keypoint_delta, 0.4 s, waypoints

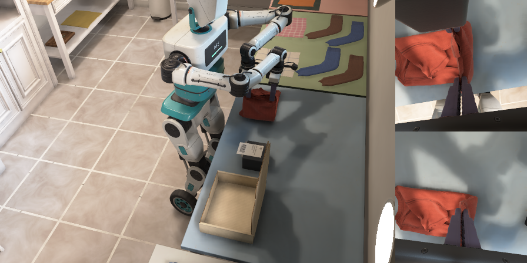R 292 1319 1591, -6 100 -3, -30 -5 -95, 4. L 175 1318 1628, 3 100 -6, -30 -5 -95, 4. Base. Camera 1452, -5 69 72, 100 7 0

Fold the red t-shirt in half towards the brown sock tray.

R505499516499501490501500499 L504499515500500500498500492 B500500500
